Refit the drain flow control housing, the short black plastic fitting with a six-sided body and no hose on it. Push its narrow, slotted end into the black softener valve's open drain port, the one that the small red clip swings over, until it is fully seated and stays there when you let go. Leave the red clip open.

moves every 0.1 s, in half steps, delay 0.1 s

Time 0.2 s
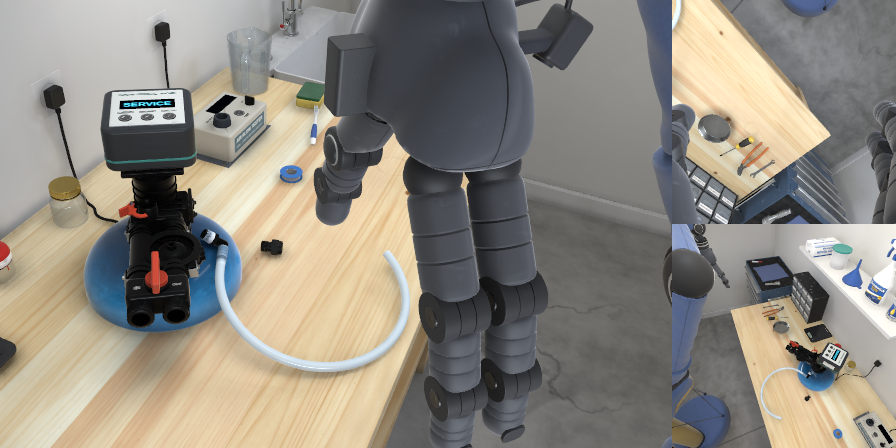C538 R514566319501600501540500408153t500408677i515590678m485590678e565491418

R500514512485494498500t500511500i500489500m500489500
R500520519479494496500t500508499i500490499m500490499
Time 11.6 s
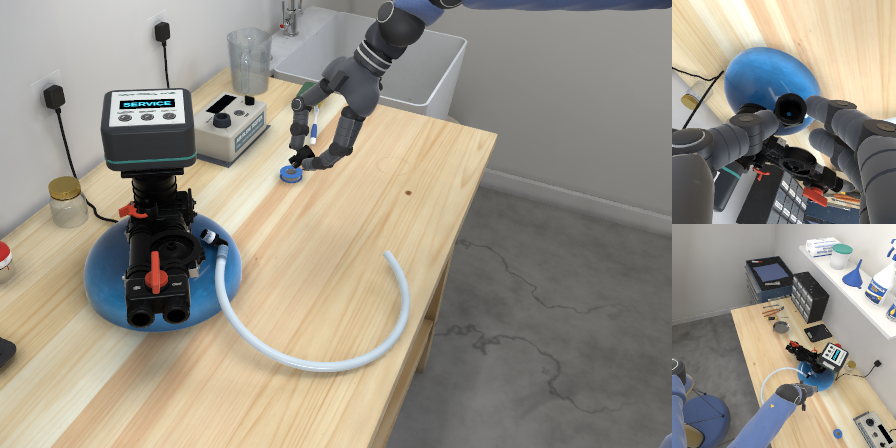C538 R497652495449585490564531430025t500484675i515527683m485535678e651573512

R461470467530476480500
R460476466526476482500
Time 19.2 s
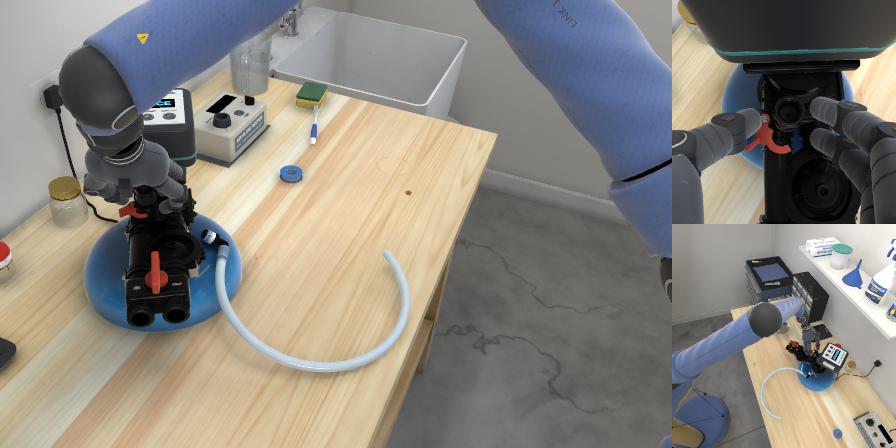C538 R436660462494584553599500511043t500468676i515532679m485535678e530531449

R506482499
R510452501498500501500
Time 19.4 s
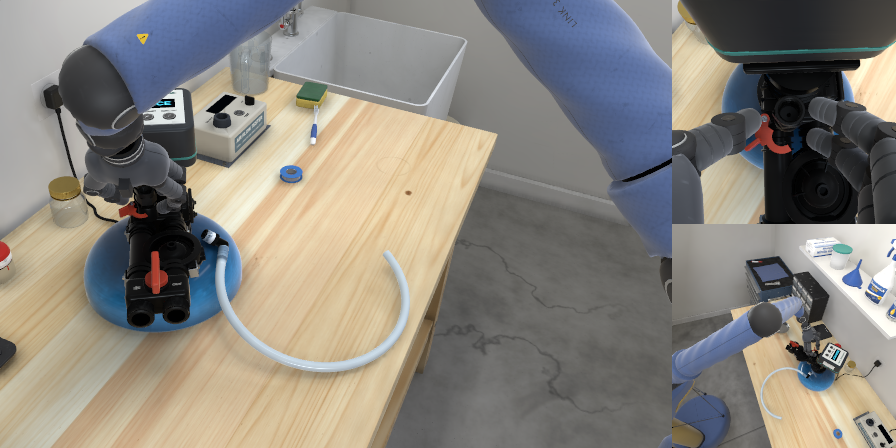C538 R436660462494584553599500511041t500468676i515531678m485532678e530531449

R519446507493498504500m500499500
R533470515484494508500e561488559
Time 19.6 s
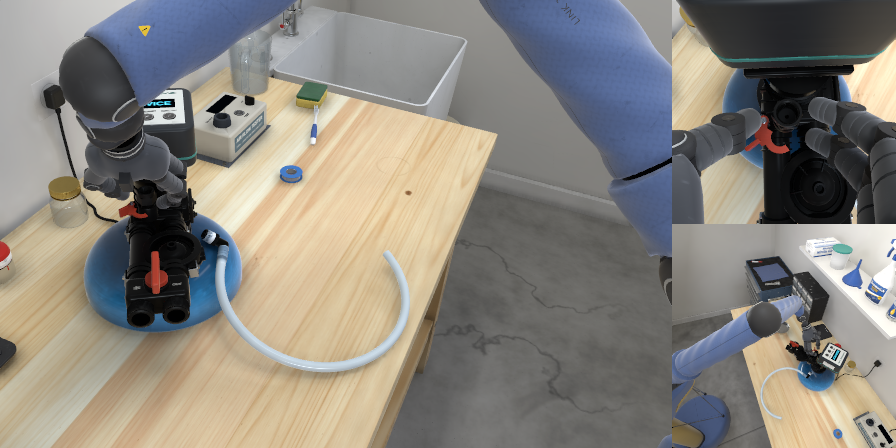C538 R436656463493585553599501512041t500468676i515531678m485531678e533529450

R541496522478492511500e573494570
R536508518482494509500
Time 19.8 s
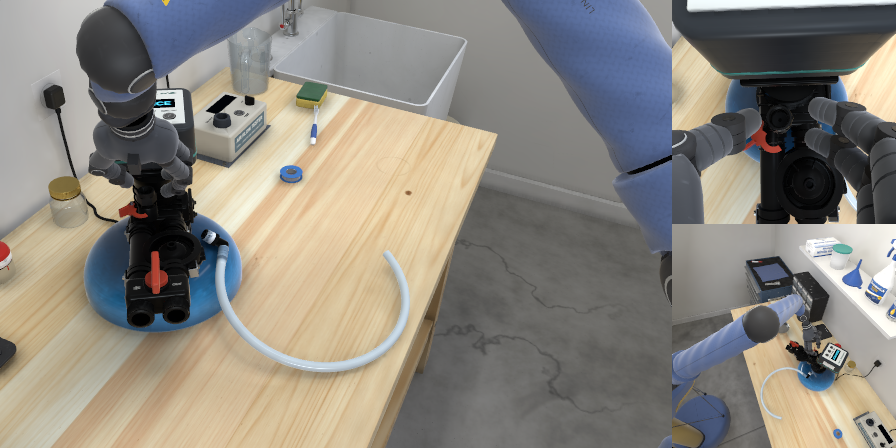C538 R440652464490587548599504513040t500468676i515531678m485531678e541526456

R528516511485496507500
R514518503
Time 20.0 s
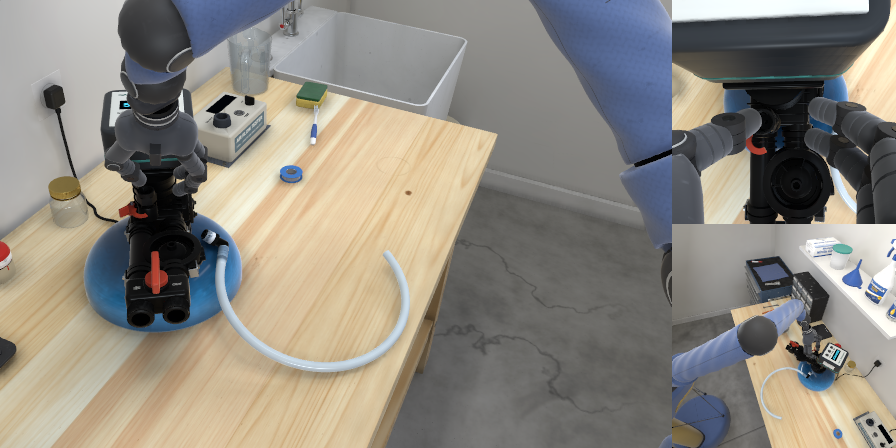C538 R443653466485590541598509516040t500468676i515531678m485531678e549526463

R506514499498498501500
R502512496
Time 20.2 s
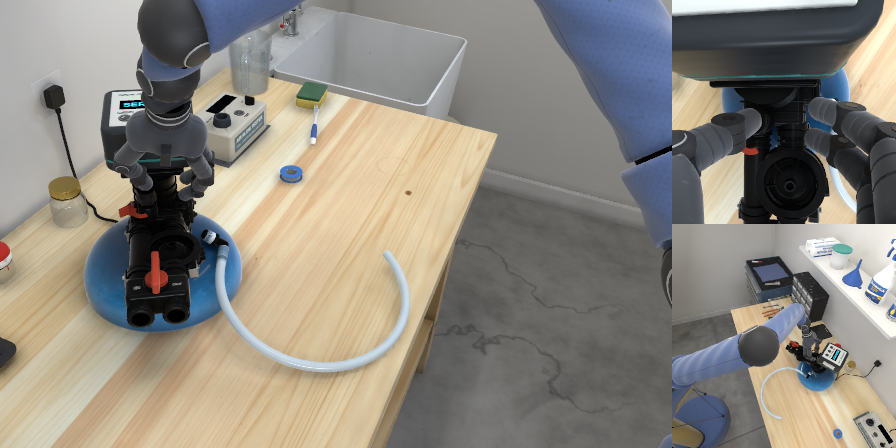C538 R445656467484591538598511516040t500468676i515531678m485531678e551529468

R504510500
R505512501
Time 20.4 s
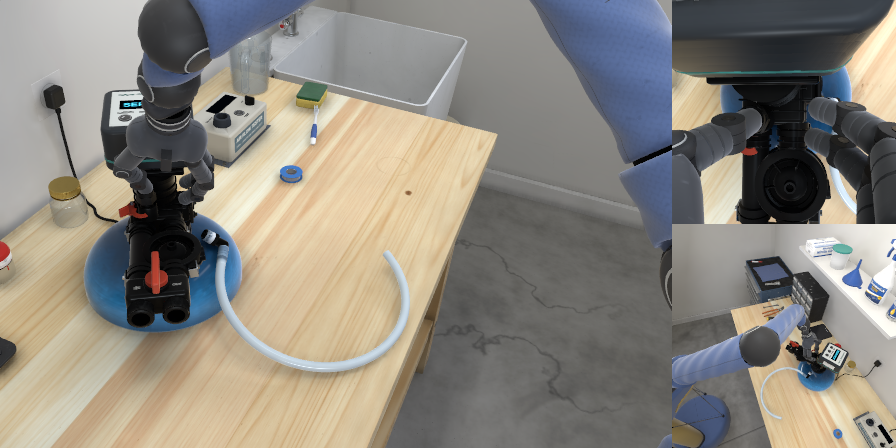C538 R445657466483591538598511517040t500469676i515531678m485531678e551529468

R504516502t500499501
R503516501
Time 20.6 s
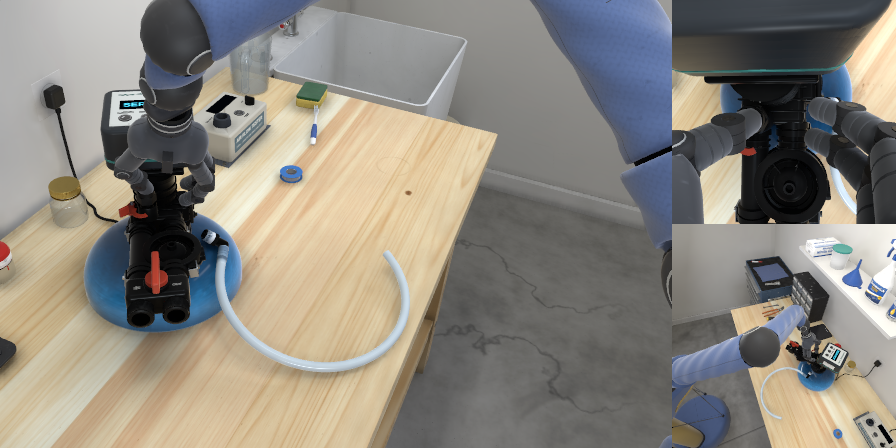C538 R445658466482591538598512517040t500468676i515531678m485531678e551530469

hold
hold
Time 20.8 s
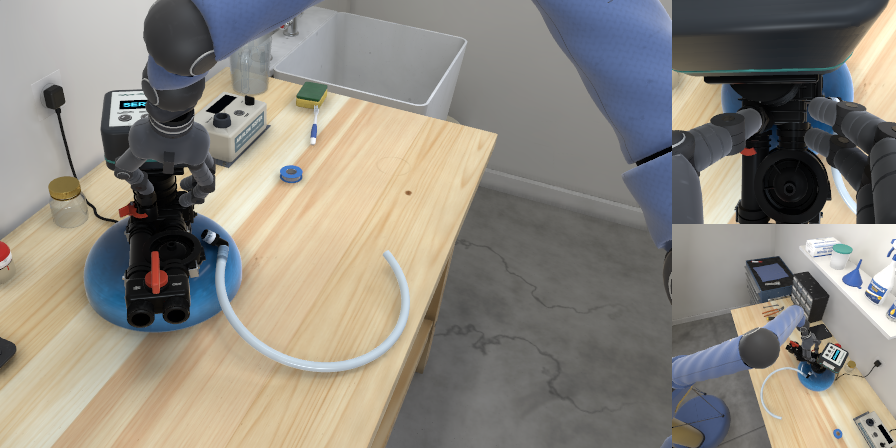C538 R445658466482591538598513517040t500468676i515531678m485531678e551530470

R504498500500500496500t500489502i500508500m500509500
R509480495t500479502i500516500m500516500
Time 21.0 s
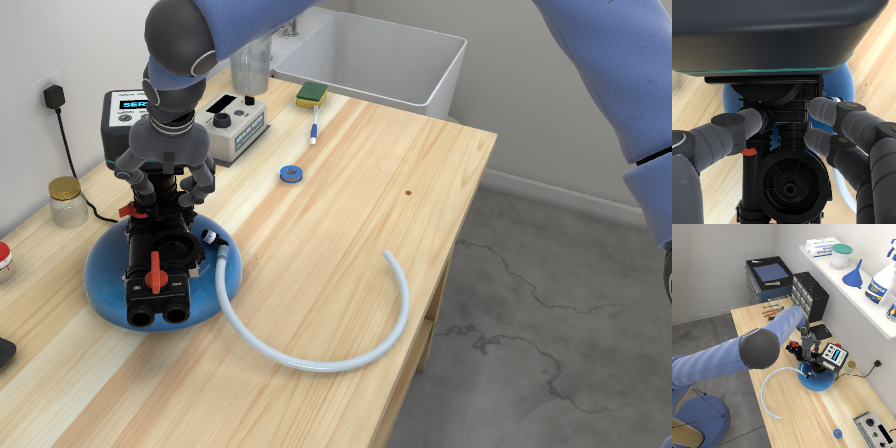C538 R445658466481591538598513517040t500469676i515531678m485531678e552530470

R511454487t500476501
R512428474t500476500
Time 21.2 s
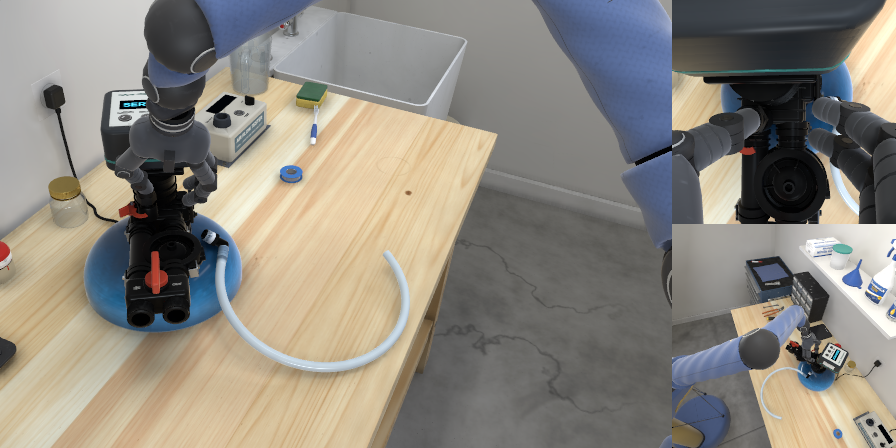C538 R445658466482591537598513517045t500467676i515534678m485534678e552530470

R519422463t500483499
R524430459t500501499
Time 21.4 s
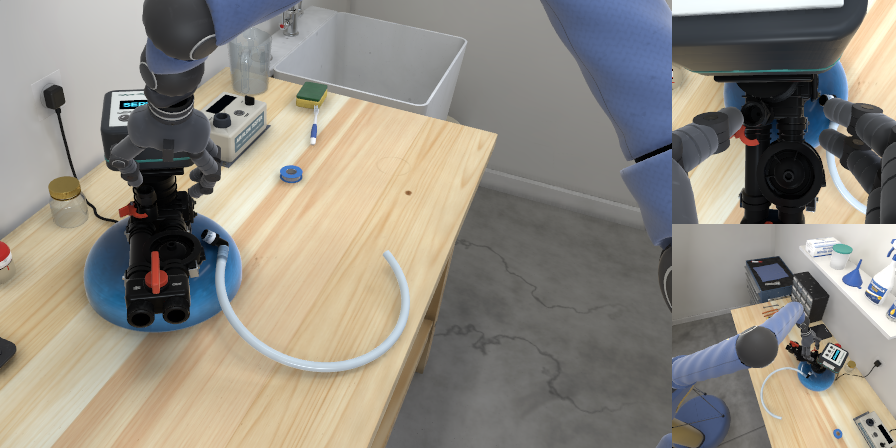C538 R446650464483591537598512517075t500448677i515545678m485545678e555525467

R520442464t500508500
R517452471
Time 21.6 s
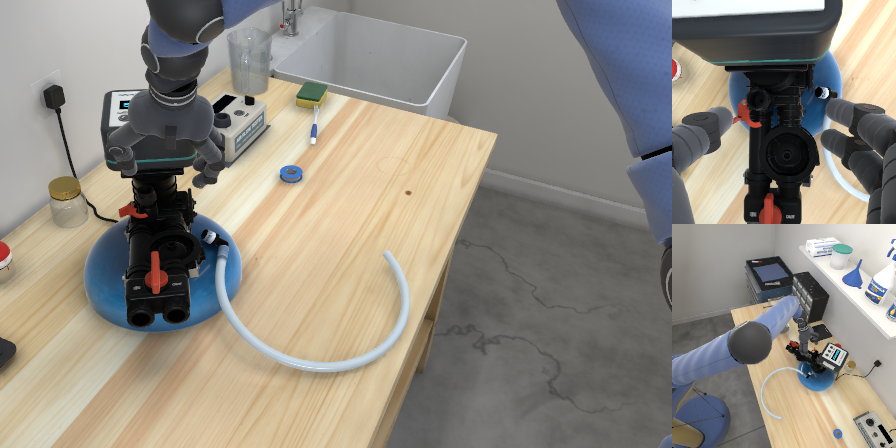C538 R449642459483591538598512517081t500443676i515546678m485546678e558521465

R514464477t500505500
R513472483
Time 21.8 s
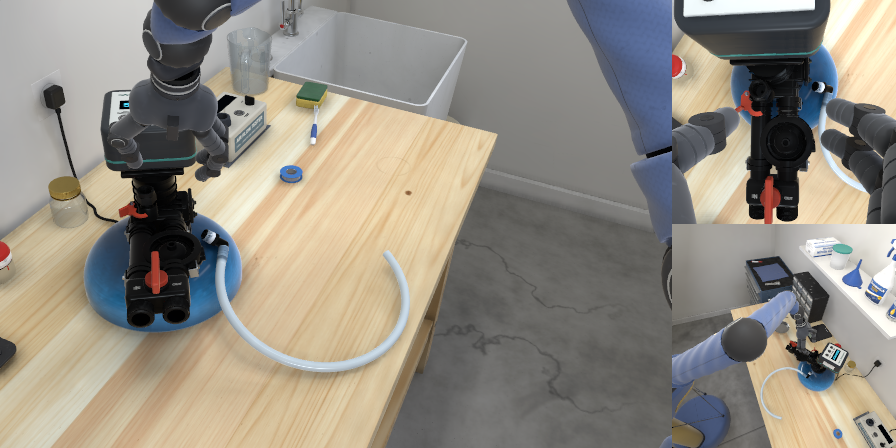C538 R450637456483591538598512517074t500450677i515546678m485546678e560518463

R508482490
hold
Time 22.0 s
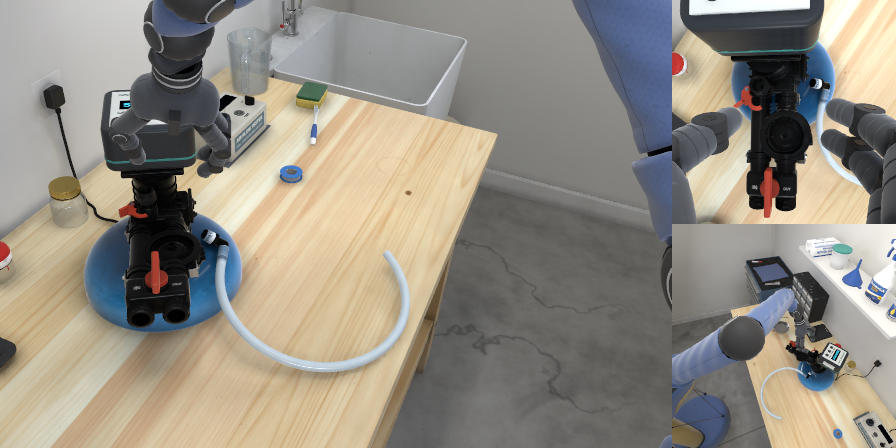C538 R451635455483591538598511517073t500451676i515546678m485546678e561517462

hold
hold
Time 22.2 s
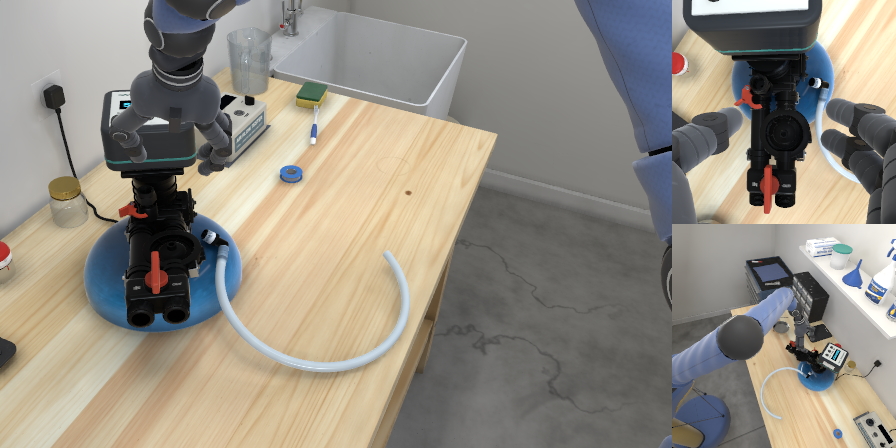C538 R452634454483591538598511517073t500452676i515546678m485546678e561517462

hold
hold
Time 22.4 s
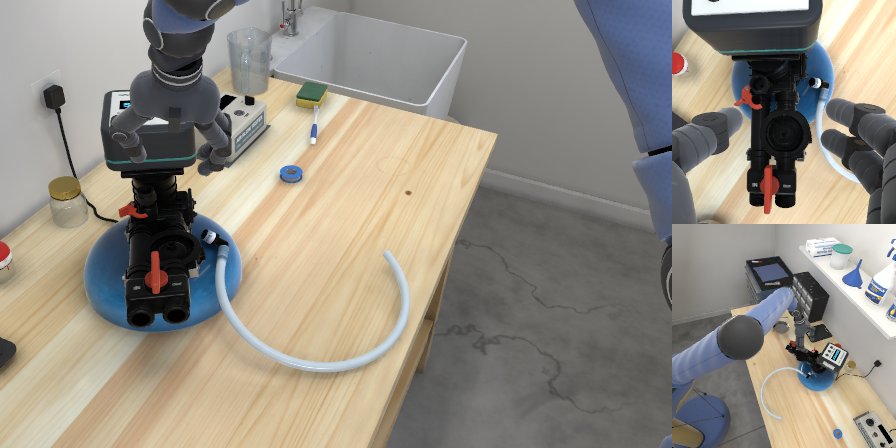C538 R452634454483591538598511517073t500452676i515546678m485546678e561517462

R502496496
hold
hold
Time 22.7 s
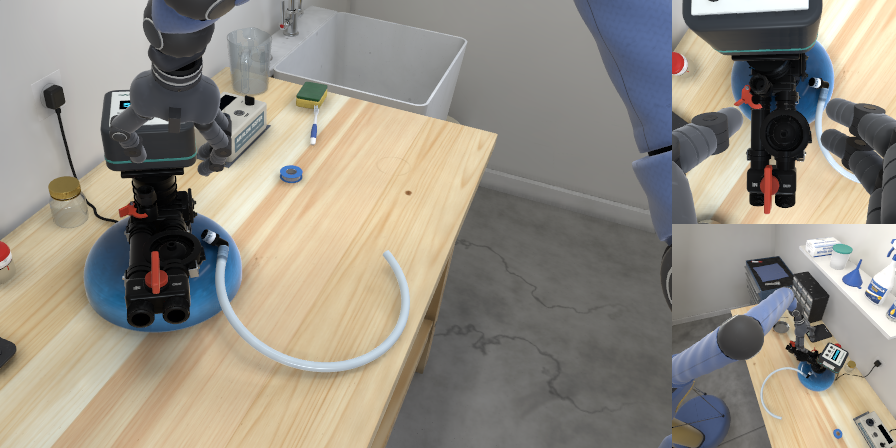C538 R452634454483591538598511517073t500452676i515546678m485546678e561517462

R503498498
hold
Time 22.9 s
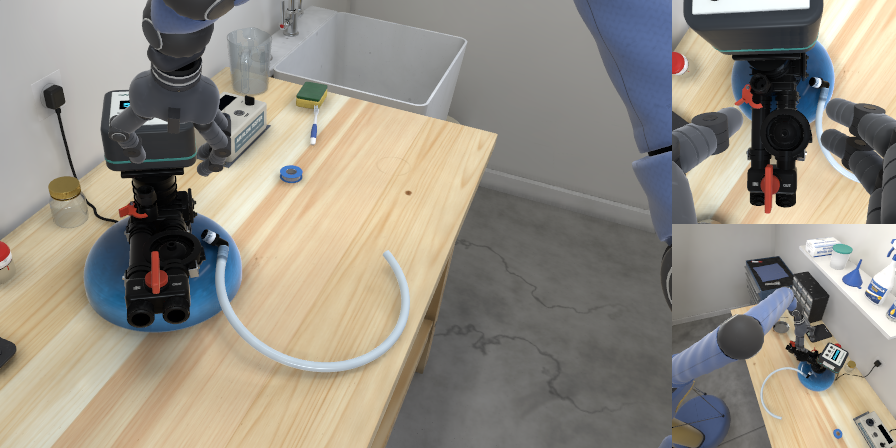C538 R451634454483591538598511517073t500452676i515546678m485546678e561516462

hold
hold
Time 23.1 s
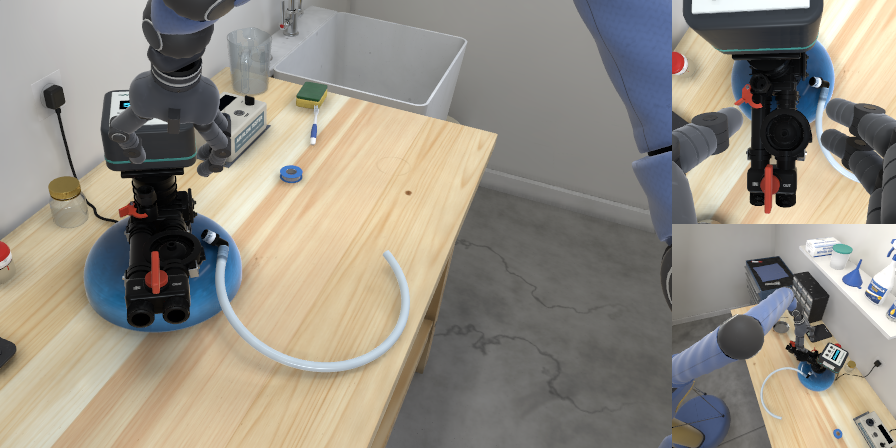C538 R451634454483591538598511517073t500452676i515546678m485546678e561517462

hold
hold
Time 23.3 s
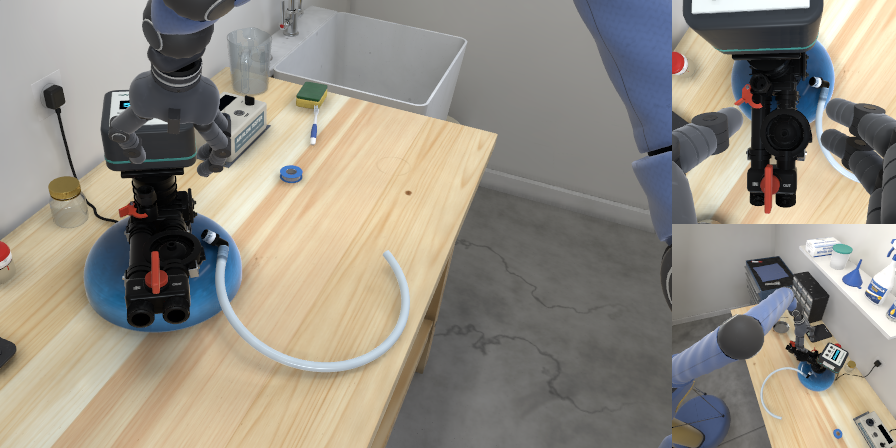C538 R451634454483591538598511517073t500452676i515546678m485546678e561517462

hold
hold
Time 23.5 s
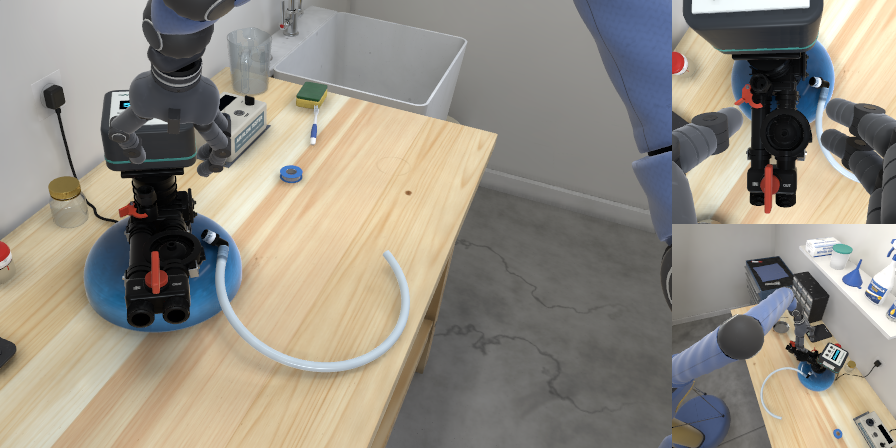C538 R451634454483591538598511517073t500452676i515546678m485546678e561517462

done
